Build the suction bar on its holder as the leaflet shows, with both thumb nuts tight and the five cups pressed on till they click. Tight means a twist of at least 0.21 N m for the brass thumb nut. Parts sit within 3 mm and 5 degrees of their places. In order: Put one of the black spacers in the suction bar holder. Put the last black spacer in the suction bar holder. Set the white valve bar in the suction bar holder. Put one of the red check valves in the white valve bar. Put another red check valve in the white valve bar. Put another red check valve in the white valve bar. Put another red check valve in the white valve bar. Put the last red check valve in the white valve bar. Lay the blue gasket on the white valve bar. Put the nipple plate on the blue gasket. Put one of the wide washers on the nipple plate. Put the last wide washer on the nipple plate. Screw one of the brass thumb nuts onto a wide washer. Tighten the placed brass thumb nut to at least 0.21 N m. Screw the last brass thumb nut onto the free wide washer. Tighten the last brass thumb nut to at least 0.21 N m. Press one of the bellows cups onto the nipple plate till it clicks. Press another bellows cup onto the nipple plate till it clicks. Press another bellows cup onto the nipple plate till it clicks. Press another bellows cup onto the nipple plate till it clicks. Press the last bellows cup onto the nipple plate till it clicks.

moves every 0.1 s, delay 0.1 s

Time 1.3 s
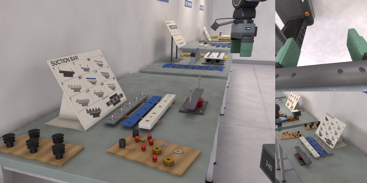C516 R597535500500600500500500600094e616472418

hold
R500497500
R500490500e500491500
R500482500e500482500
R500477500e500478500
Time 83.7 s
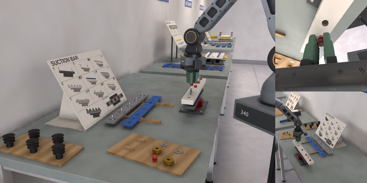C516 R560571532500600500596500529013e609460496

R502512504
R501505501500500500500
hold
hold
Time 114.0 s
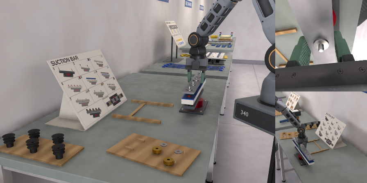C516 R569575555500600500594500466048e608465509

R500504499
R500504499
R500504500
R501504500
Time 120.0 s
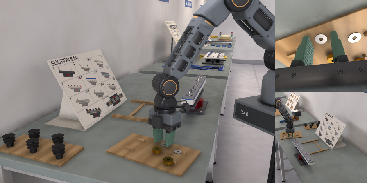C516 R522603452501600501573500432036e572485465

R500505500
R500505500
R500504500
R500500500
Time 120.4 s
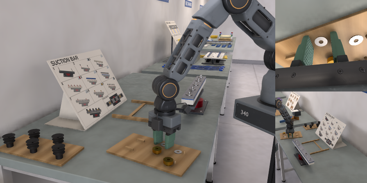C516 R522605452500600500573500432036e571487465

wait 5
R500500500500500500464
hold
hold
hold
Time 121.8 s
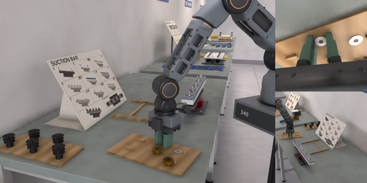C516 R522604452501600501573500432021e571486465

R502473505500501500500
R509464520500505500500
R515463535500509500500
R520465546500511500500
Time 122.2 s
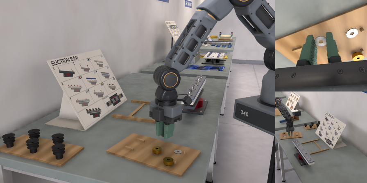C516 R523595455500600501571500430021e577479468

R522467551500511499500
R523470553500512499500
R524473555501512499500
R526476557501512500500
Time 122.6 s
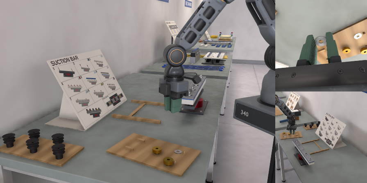C516 R532580476500600500558499419021e590468479

R526480558500512500500
R526485559500513499500
R526489560501513499500
R526493561501513499500
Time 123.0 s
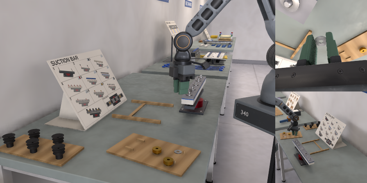C516 R543571501500600499542499409021e602462488

R526496561501513500500
R527498561501512500500
R527499561501512499500
R527499561501513499500
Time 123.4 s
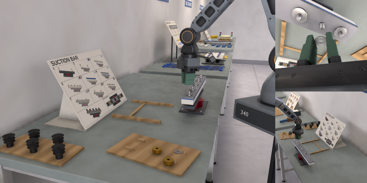C516 R555569527500600499524499403021e608461495

R526498562501513499500
R526496561501512500500
R527495561501511500500
R527495561500511500500
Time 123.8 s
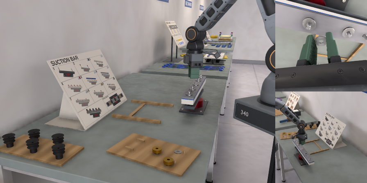C516 R566568553500600499505499400021e609463505

R526495560500512499500
R525497557501512499500
R522501551501511499500
R514509533501507500500
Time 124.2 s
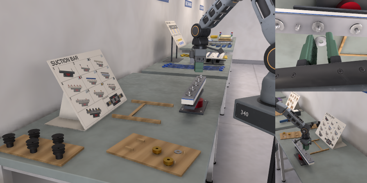C516 R577566578500600499488499401021e611467517

R506515516
R502512504
R501505501
hold
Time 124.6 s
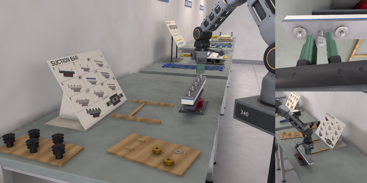C516 R581570587500600500482500402021e611472524

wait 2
R499501500
R498503500
R498505500
R499506500
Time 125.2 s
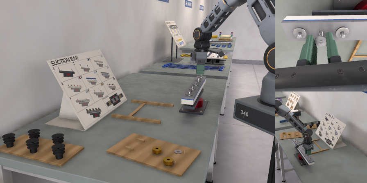C516 R581571587500600500482500402021e610472524

R500506500
R500506500
R500506500
R500505500
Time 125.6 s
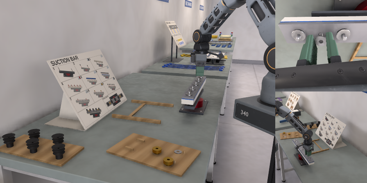C516 R581574587500600500482500402021e610473526

R500505500
R500506500
R500506500
R500506500
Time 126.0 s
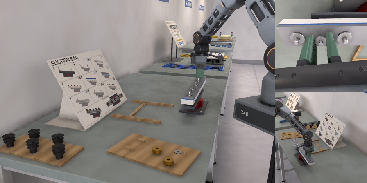C516 R581576587500600500482500402021e609474526

R500506500
R500504500
hold
hold
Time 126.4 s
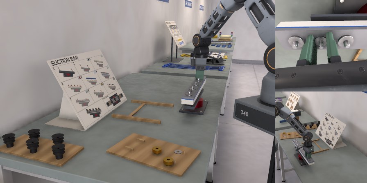C516 R581579587500600500482500402021e609475527

R500501500500500500515
R500501500500500500509
hold
hold
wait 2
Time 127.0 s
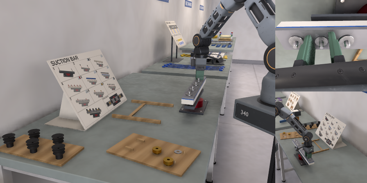C516 R581579587500600500482500402030e609475527

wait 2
R499488498
R498476494500498500506
R493476480500490500500
R488486464500480500500
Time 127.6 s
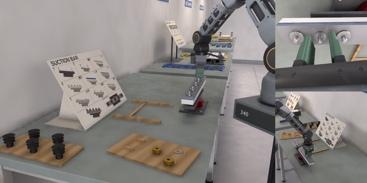C516 R581573586500600500483500401030e610472525

R483494451500472500500
R481498442499468500500
R479500439499468500500
R479500438500468500500
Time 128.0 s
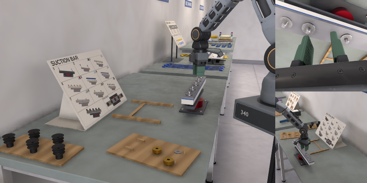C516 R574570566500600500521500402036e610465512

R479500438500468500500
R480500438499468500500
R480500439499467500500
R480500440499465500500
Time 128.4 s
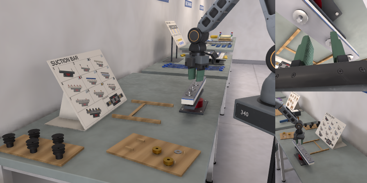C516 R565570540501600500564500423036e611461499

R479500439499464500500
R479500439499465500500
R479502438499465500500
R479504437499465500500
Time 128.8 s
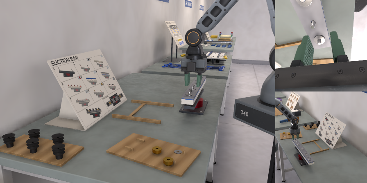C516 R556570514501600501594499465036e611459490

R479506439499465500500
R479509439499464501500
R479513439499465501500
R479517439499467500500
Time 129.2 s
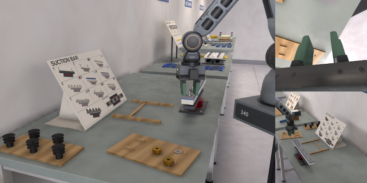C516 R548572487501600501598499517036e606460483

R479522440499467500500
R480525442499467500500
R480527443499466500500
R481528444499467500500
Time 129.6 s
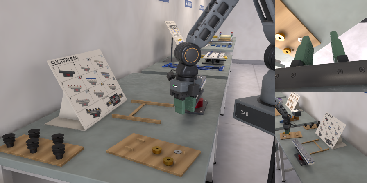C516 R539581462501600501578499562036e593466473

R484528452499471500500
R487527463499476501500
R492524479499486501500
R496521490
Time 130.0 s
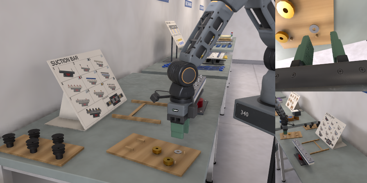C516 R533593442501600501545499589036e582476461

R498513497
hold
hold
hold
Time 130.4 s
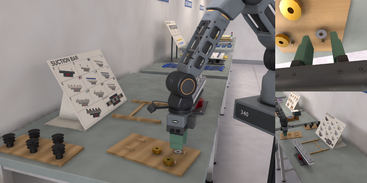C516 R532598439500600501541499591036e579480459

hold
R500502500
R500504500
R499505500
R499506500
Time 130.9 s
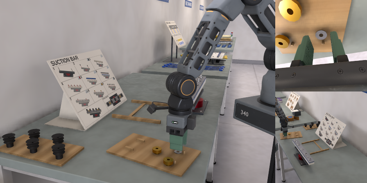C516 R532600439500600500541499591036e578481458

R500506500
R500506500
R500505500
R500506500
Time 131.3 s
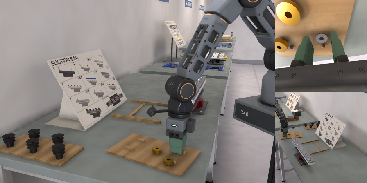C516 R532602439500600500541499591036e577483458

R500506500
R500506500
R500505500
R500504500
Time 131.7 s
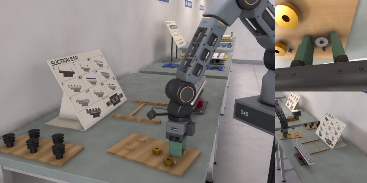C516 R532605439500600500541500591036e576484457

R500500500
hold
hold
hold
hold
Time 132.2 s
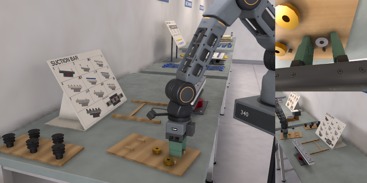C516 R532605439500600500541500591036e576484457

hold
R501500500500500500464
hold
hold
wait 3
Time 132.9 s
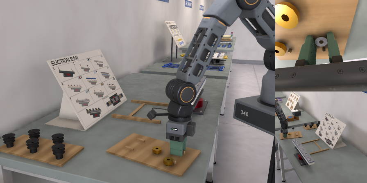C516 R532605439500600500541500591022e576484457

hold
hold
R500486501
R501472504
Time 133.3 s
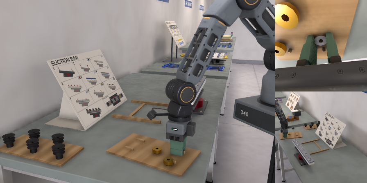C516 R532605439500600500541500591021e576484457

R505460516
R509456530
R512456541
R514458548
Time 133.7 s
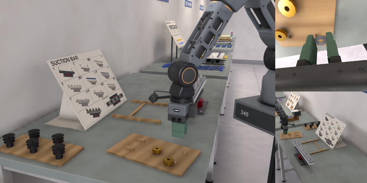C516 R534589446500600500541500591021e585473464

R516464552
R517470555
R518479558
R519487561
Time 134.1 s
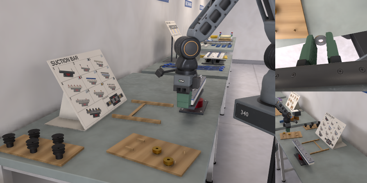C516 R540573468500600500541500591021e600463476

R520492563
R520495564
R519495564
R519494562501500499500
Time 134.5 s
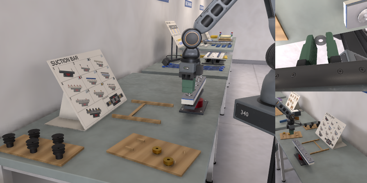C516 R549569494500600499541501591021e609459485

R518494559
R516496553
R511506535
R505515516
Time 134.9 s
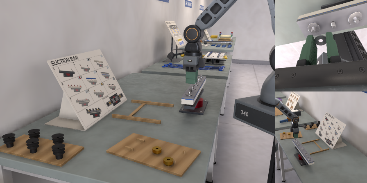C516 R557566519501600499541501591021e612459491

R501512505
R500504502
hold
hold
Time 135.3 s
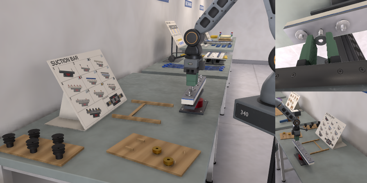C516 R558570523501600500541500591021e610460493

hold
R500502499
R500504499
R500505499
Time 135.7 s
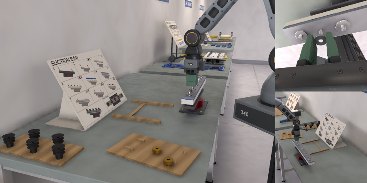C516 R558571523501600500541500591021e609460493

R500505500
R500506500
R500506500
R500506500
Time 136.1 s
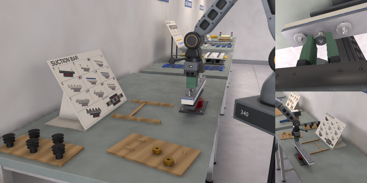C516 R558573523501600500541500591021e608461494

R501506500
R500505500
R500505500
R500506500
